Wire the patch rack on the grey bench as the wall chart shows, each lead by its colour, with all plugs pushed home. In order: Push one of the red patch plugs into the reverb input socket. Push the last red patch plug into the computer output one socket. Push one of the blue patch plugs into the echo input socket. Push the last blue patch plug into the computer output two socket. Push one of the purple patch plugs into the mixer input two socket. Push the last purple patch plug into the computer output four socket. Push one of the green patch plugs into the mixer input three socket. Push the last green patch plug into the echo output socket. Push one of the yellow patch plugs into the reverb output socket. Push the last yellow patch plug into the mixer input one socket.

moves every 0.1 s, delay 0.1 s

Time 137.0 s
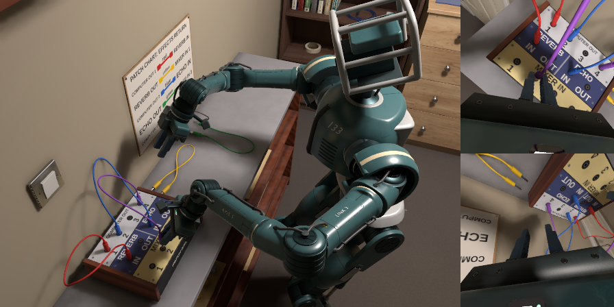C543 R446713476448583478539500408032e501698552 L453741416443582492486500599013e537683369

L501507500
L501506500
hold
hold
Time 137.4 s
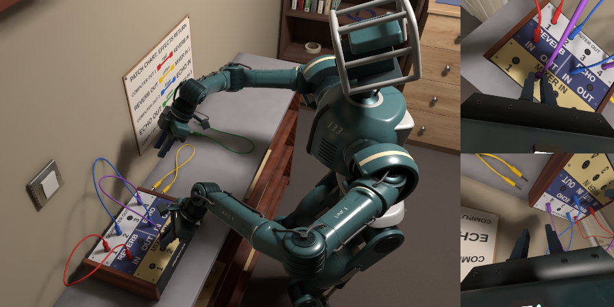C543 R446713476448583478539500408032e501698552 L453743417443581492486500599013e537685369

hold
L501506499
L501512500
L501516499
L501517500
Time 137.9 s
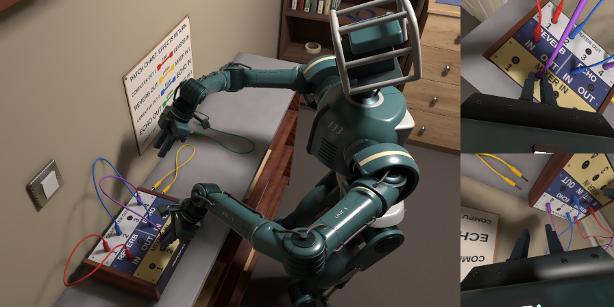C543 R446713476448583478539500408032e501698552 L453745417442581492486500599013e537686369

L501518500
L501521499e498504502
L501521499
hold
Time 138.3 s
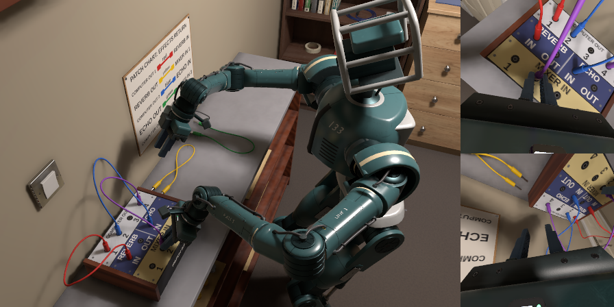C543 R446713476448583478539500408032e501698552 L453747416441581492486500599013e536687370

L502511500
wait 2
L502509500
L502505500
L502502500
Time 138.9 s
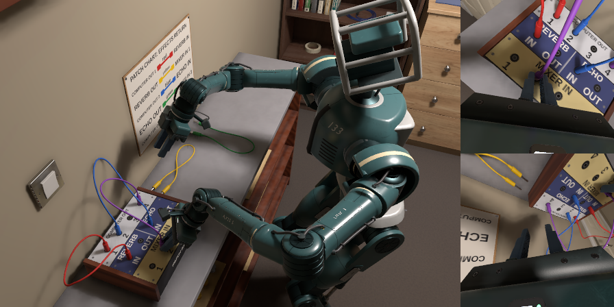C543 R446713476448583478539500408032e501698552 L453748416441581492486500599013e536687370

L502499500
hold
L502498500
hold
hold
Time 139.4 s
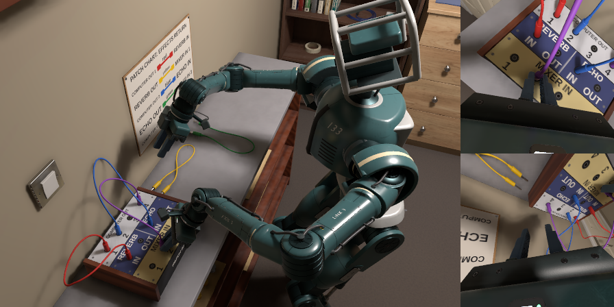C543 R446713476448583478539500408032e501698552 L453748416442581492486500599013e536687370

L501499500500500500500
hold
hold
hold
L500500500500500500500
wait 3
R500500500500500500504 L500500500500500500523
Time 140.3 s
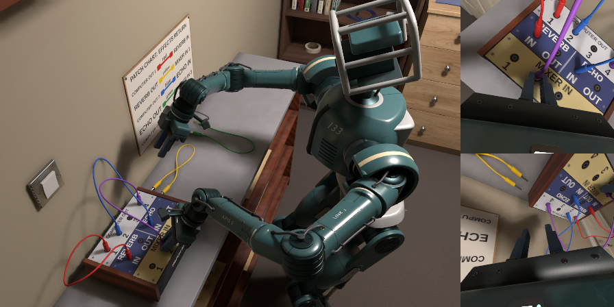C543 R446713476448583478539500408032e501698552 L453748416442581492486500599013e536687370

hold
hold
hold
hold
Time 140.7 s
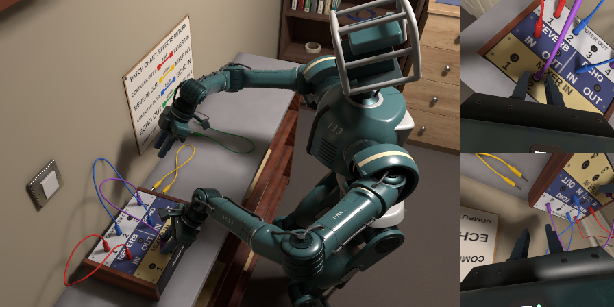C543 R446713476448583478539500408032e501698552 L453748416442581492486500599035e536687370

hold
R500500501 L500499500
R502505511505495502500 L507490501500500499500
R505511525511488506500 L517476503
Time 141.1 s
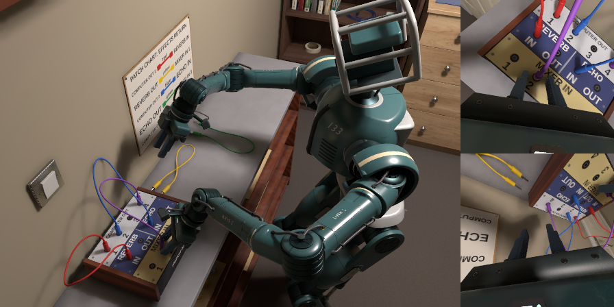C543 R446713477448583478540501408036e501698552 L453748416442581492486500599036e536687370

R507515535517482509500 L526463504500500499500
R507516538523478510500 L530457505499501499500
R506516538527476510500 L526460508495508500500e513477493
R506515536528475509500 L519467513490517500500
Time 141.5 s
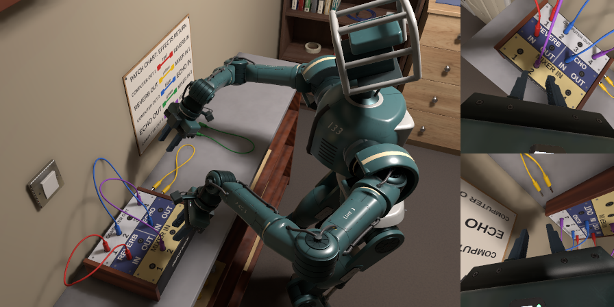C543 R449719491442581486561532428036e505700564 L464732418443581492488501599036e542681365

R506515535529474509500 L512473522486524500500
R506514533530474508500 L506478530483529500500
R505513532532475506500 L501482534480532501500
R505512532532476505500e512490520 L498486535479533502500
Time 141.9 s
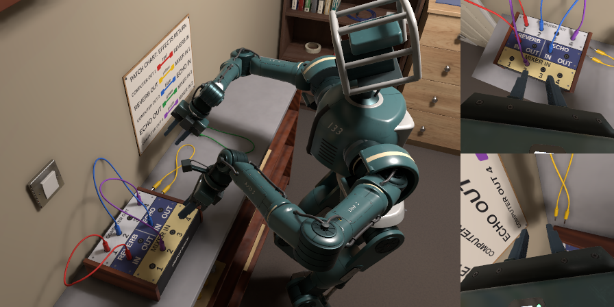C543 R451725506435576498574562476036e511698576 L469721429440580497525523594036e542673367

R505512532532476504500 L497491534479533503500
R506512532533477503500 L497496533479533504500e489488517
R506513532534478502500 L497500532478533504500e489489518
R506513532534478501500 L498503531477533505500e489491518
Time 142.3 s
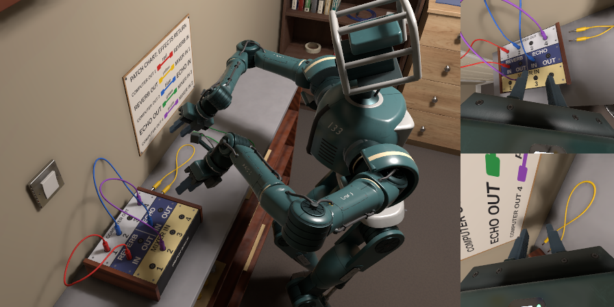C543 R454731520430570511569564534036e516695584 L468718443436577503563550559036e537667374

R506514534534479499500 L498506530477532506500e489494517
R507514536534480498500 L498507529477532506500e490494518
R507515537533481498500 L498509528477532507500e490495519
R507515537531483497500 L498509528476531508500
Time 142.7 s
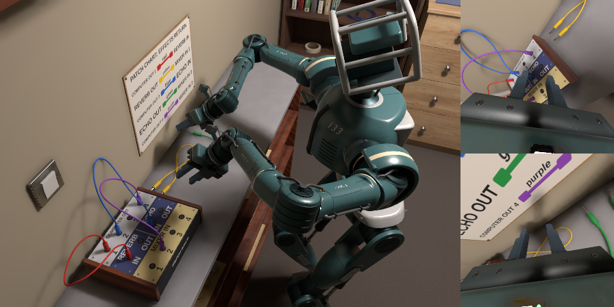C543 R457737535426563522552533579036e523693592 L467720456432573510573568504036e532664382

R507514533525487497500 L498511527476530508500
R506512528518491497500 L498512527476530508500
R504507518511495498500 L498513527475530509500
R502503507 L498514528475530510500e492494526
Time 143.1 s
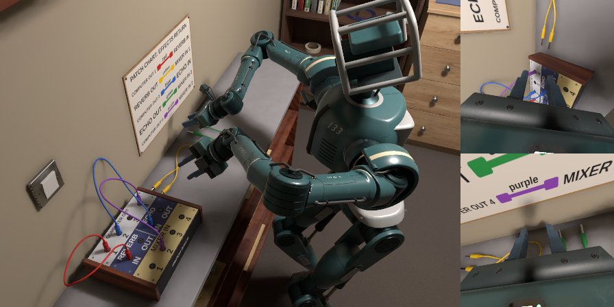C543 R459742548424558529537502593036e531693598 L466725468429569516554567449036e528662391

L498514528475529511500e492493529
R500500499500500500500 L499514529475528511500
L499515530475527512500
L498517532474527513500
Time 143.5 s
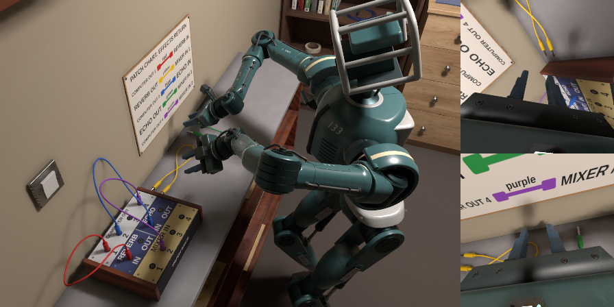C543 R460742549424557530536500593036e532693599 L465731480427564522513546412036e525660404

L498518533475525512500
L499517533478523511500
L499516531482519510500
L499513526486514508500e495513523
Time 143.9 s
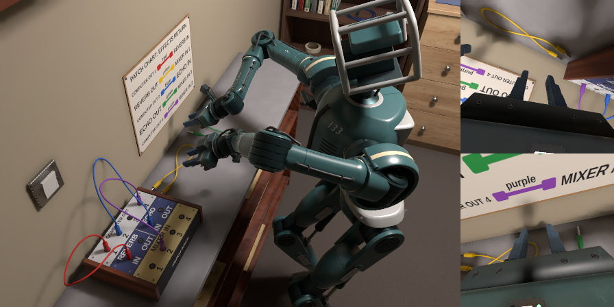C543 R460743549424557530536500593036e532693599 L464739494425559528474512404036e522660420

L500509517492508504500e495514510
Le498506502
L500500500500500501500
hold
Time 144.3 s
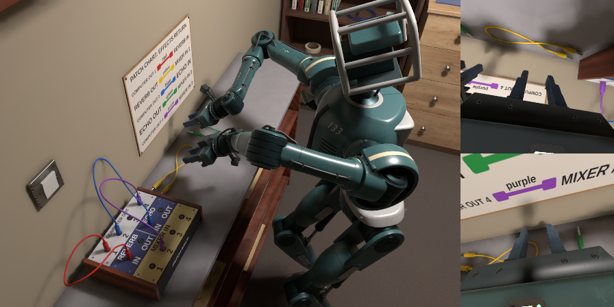C543 R460743549424557530536500593036e532693599 L464742500424558530464500407036e520664426

L500500500
hold
B498497494
B494490479
B489482461
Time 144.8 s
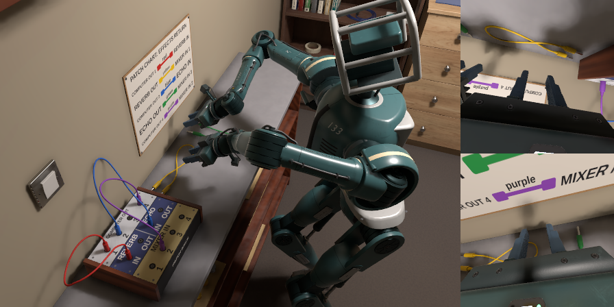C543 R460742550424557530537500593036e533693600 L464742501424558530463500407036e520664427

B485476447
B483472440
B483473441
R500500500 B485476449
